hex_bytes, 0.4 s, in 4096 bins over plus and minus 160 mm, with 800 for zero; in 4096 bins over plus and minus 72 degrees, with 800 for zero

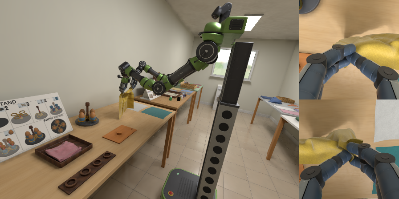R -145 268 1403, -22 97 10, 41 0 91, 0, tips 0 -5 145, 12 5 148, -12 6 146. L -215 288 1249, -22 97 10, 40 0 91, 0, tips 0 4 144, 12 1 146, -12 -5 146. Base. Camera 1381, 3 26 97, 99 -11 0

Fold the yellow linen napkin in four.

800800800800800800FFF800800800800800800800800800800800800800800800FEF800800800800800800800800800800800800
